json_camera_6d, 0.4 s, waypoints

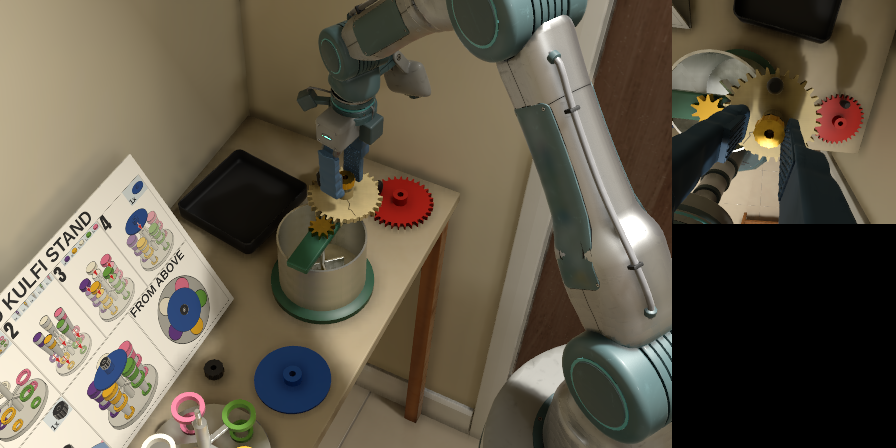R 23 -78 1450, -1 64 77, 62 -60 51, 36. Camera 1234, 0 -65 -76
{"arm": {"position": [0.023, -0.078, 1.450], "rotation": [-0.787, -0.477, 0.391, 0.617, -0.600, 0.509], "gripper": 0.036}}

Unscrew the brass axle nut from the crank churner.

{"arm": {"position": [0.024, -0.075, 1.450], "rotation": [-0.687, -0.560, 0.463, 0.727, -0.524, 0.445], "gripper": 0.036}}
